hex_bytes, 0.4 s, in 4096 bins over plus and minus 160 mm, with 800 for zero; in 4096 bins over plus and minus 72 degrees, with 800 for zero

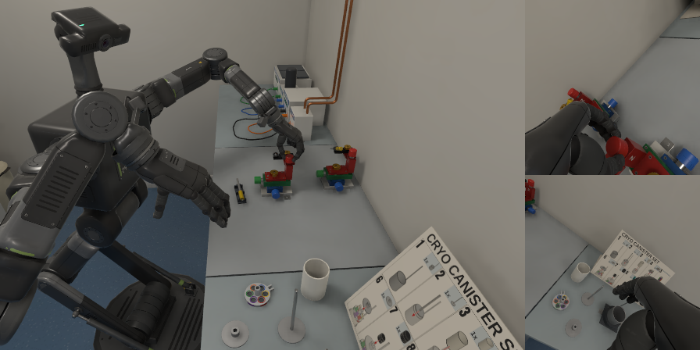R -123 389 437, 0 100 0, 100 0 3, 96, tips 15 -12 123, 21 106 124, 4 106 125, -13 107 122, -28 104 102. L 107 604 986, 1 100 -1, -99 1 17, 19, tips 14 -30 124, 24 -64 125, 7 -64 125, -10 -43 56, -22 -42 51. Base. Camera 746, 1 57 82, 100 -2 0

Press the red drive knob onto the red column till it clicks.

800800800800800800000800800800800800800800800800800800800800800800800800800800800800CB57C79E68DC82C6F585F8156FB878800800800800800800800800800
